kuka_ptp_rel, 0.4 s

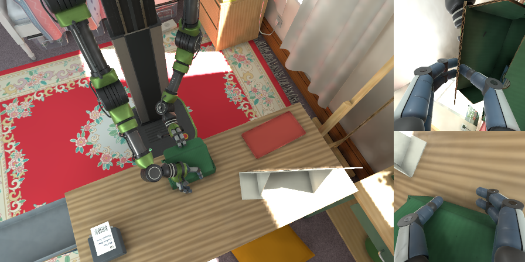R joints -6 30 33 73 -69 36, 651 -9 912, 40 44 -81, 31 -89 -33, 60, tips 0 -39 146, 12 38 147, -12 38 146. L joints -50 -1 55 -103 -49 126, 494 0 991, 90 -1 43, 43 -1 -90, 0, tips 0 6 143, 12 -9 145, -12 -9 144. Torso joints 815. Base. Camera 961 -149 2198, -38 18 -91, 40 92 1

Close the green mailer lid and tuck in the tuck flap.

R: GRIP(63.3)
L: PTP_REL {A1 0.44, A2 -1.97, A3 5.42, A4 9.77, A5 3.84, A6 -9.30}
L: SET_thumb({thumb_x 0.0, thumb_y -0.9, thumb_z -0.8})
L: SET_index({index_x 0.0, index_y -1.3, index_z 0.8})
L: SET_middle({middle_x 0.0, middle_y -1.0, middle_z 0.5})
